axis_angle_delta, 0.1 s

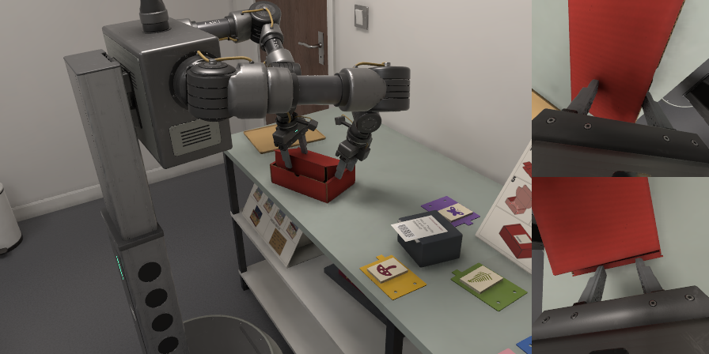R 522 -90 80, -11 33 -94, 95 31 0, 50. L 433 45 100, 21 6 -98, -93 -30 -22, 70. Base. Camera -273 -1158 809, 39 78 -48, 87 -48 -8

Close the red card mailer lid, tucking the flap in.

right position: 0.0 0.0 -0.6; rotation: -0.77 -0.37 -0.51 0.6
left position: -1.0 -0.4 -0.5; rotation: -0.28 0.91 0.31 3.2; gripper: 9.0
base: 0.0 0.0 0.0
